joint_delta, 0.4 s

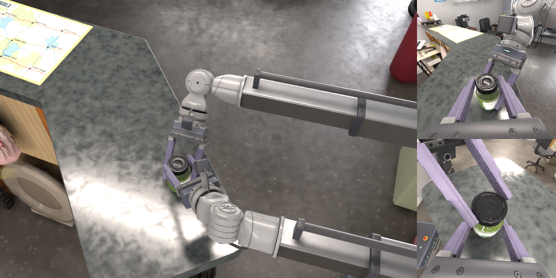R joints -6 212 237 45 -88 91, 885 93 1111, -4 71 -70, 100 7 1, 58. L joints 6 135 138 58 -52 111, 881 97 1178, 68 -60 -42, -67 -75 0, 49. Torso joints 790. Camera 637 576 2016, 20 -55 -81, -93 -36 2

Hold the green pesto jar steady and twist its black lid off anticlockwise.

R500501500500500505492 L451479479340678717490
